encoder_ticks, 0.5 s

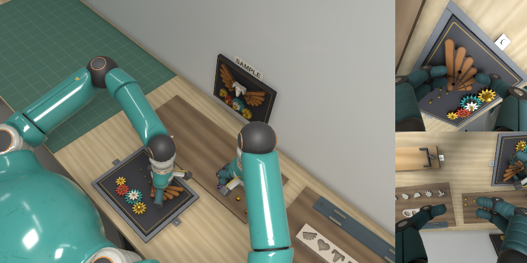R joints 148 93 -78 106 121 -114 -39, 422 -304 250, 0 -1 -100, 0 100 -1, 50, tips 0 -34 131, 12 33 132, -12 33 132. L joints 134 33 -82 108 -77 83 -42, 373 -68 31, -1 1 -100, -82 -57 0, 46, tips 0 32 130, 12 -31 131, -12 -31 131. Torso joints 317. Base. Camera 11 -517 1074, 46 41 -79, 71 -71 4
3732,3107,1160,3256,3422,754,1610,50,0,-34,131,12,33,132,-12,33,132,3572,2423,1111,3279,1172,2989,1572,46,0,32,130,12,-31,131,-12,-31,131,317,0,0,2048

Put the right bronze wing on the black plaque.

3732,3107,1160,3256,3422,754,1610,50,0,-34,131,12,33,132,-12,33,132,3563,2420,1104,3281,1161,2982,1574,31,0,27,128,12,-27,129,-12,-27,129,317,0,0,2048
